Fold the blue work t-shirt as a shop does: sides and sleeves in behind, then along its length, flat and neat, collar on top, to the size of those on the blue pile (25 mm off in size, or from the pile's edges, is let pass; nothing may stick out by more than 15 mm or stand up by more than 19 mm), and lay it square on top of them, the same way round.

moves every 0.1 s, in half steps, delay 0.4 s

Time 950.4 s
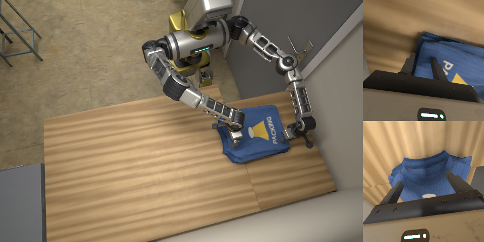C567 R568775349509600503473500596110e499693368 L645790347501600497403500476042e627722418

L500504500500500500495
L497506499
L496506500500500500494
L496504500
L497504499500500500495
L495506498
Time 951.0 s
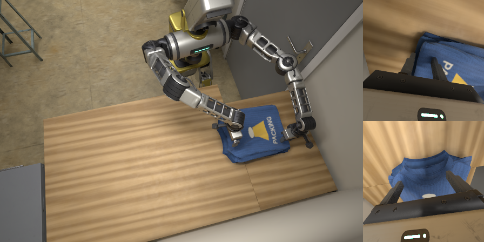C567 R567775349509600503473500596110e499693368 L645791347501600497403500476037e627722418

L493506499501500497494
L493506499
L493508499500500500494
L491508500
L493506499500500500495
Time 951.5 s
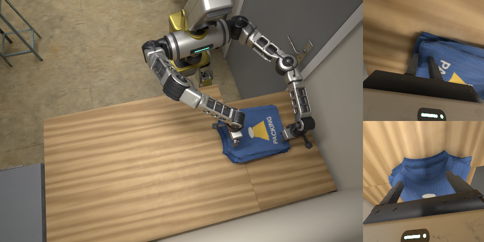C567 R568775349509600503473500596110e499693368 L643791347500600496403500476021e627722418

L490506498
L490508498503502501495
L490506498
L490506498
hold
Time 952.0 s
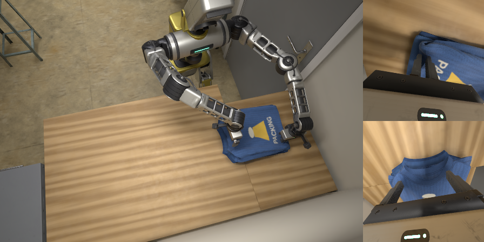C567 R568775349509600503473500596110e499693368 L642791347501600496403500476012e627721418

hold
L496506500498500501508
hold
hold
hold
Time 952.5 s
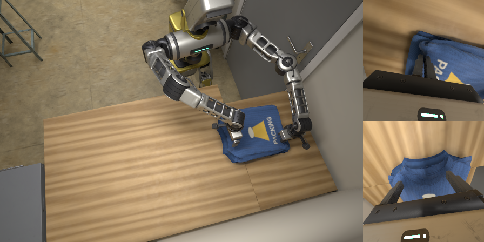C567 R568775349509600503473500596110e499693368 L641791346501600497403501476006e626722417

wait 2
L497502499500500500507
L496502500501500502490
L496502500
L497500499
L497498499
L497496499
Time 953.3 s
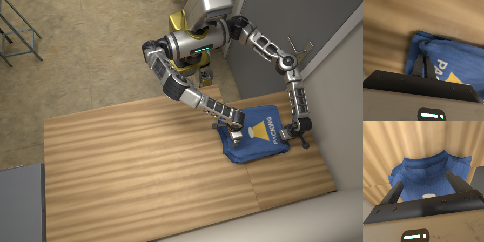C567 R568775349509600503473500596110e499693368 L641791346502600496403501476004e627721418

L500496500501500502500
L502496499
L502498499
hold
L507500501
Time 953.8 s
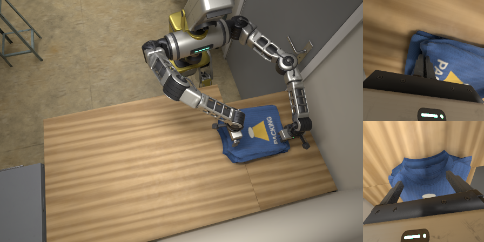C567 R568775349509600503473499596110e499693368 L640790346501600497403500476004e627721418

L510500502
L512500501
L514500503
L514502503
L514502503
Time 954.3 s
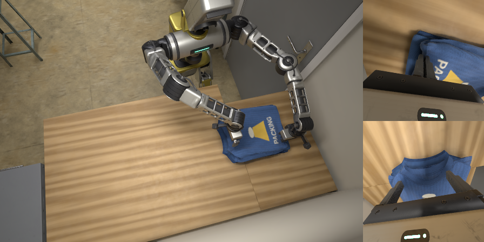C567 R568775349509600503473500596110e499692368 L641789346500600497403499476004e627721417

L513500501
L512500501
hold
hold
hold
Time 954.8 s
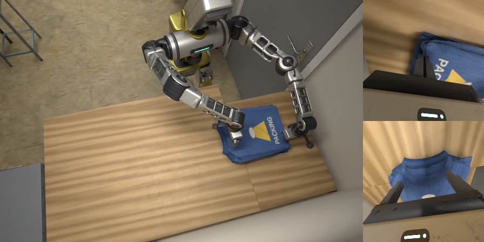C567 R568775349509600503473500596110e499692368 L645789347500600497403499476004e627722417

R502500499499498498493
R508496494496494495500
R518494490495488493491
R522492486494484492500
R526492484492482491488 L502502499
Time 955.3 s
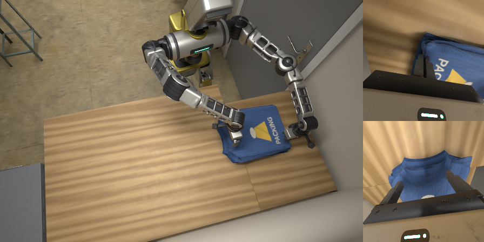C567 R568775349509600503473500596107e499693368 L646789347500600497403499476004e627722417

R530492483491480489500
R532494484490476487488
R534494483488474488500
R537494480486472489487
R540496481486472489500
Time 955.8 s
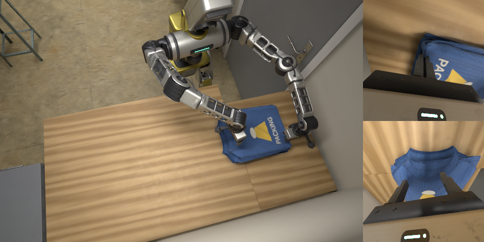C567 R573773346516599499461508592082e499693367 L646789347500600497403499476004e626722417

R541498480485470487487
R541498480485470487500
R541502480486470489488
R542504482484468489500
R541506484484468489489
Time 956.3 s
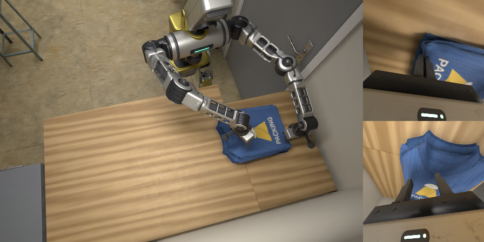C567 R583771340529596493440523577044e502697367 L646790347500600497403499476004e626722417

R538510483483470490500
R538512483483472492491
R537514486485474491500
R534514487485476491496
R530514489486478493500
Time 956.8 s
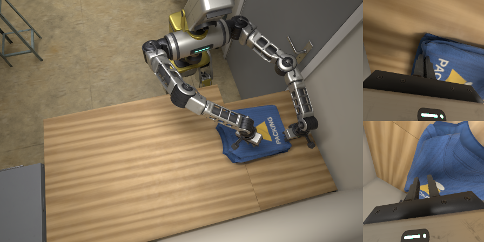C567 R594772335541591491424539552021e506705367 L646790347500600497403499476004e626722417

R529514492487480495494
R525514493489482496500
R521510493492484497500
R513506494495492498500
hold
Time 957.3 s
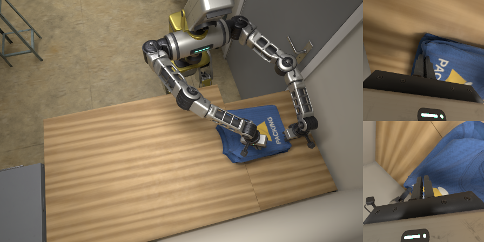C567 R604777332550586489418551524000e513716369 L646790347500600497403499476004e626722417

hold
hold
hold
hold
R500506500
R500512500
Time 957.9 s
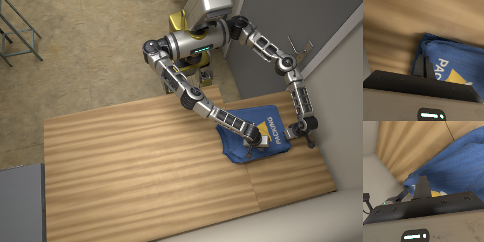C567 R607778331552585489417553516000e516720371 L646790347500600497403499476004e626722417

R500518500
R500522500
R500524500
R500524500
R500524500500498500500
R500522500
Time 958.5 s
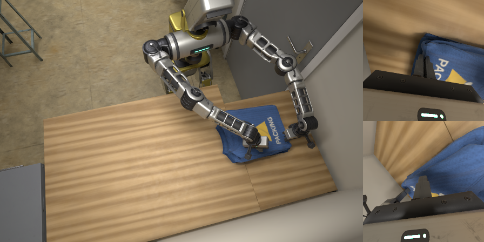C567 R607781331552585489417553517000e516721371 L646790347500600497403499476004e626722417

R500518500
R500516500
hold
hold
hold
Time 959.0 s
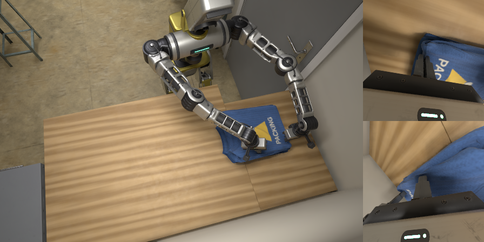C567 R607787331552585490417553516000e517725372 L646790347500600497403499476004e626722417

R498502501
R500504500
R499506498
hold
R496504500
R490506498
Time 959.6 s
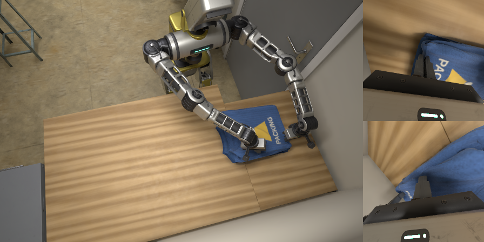C567 R607789331552585489417553516000e517727372 L646790347500600497403499476004e626722417

R482506495
R480506494
R477506493
R477506493
R477508493
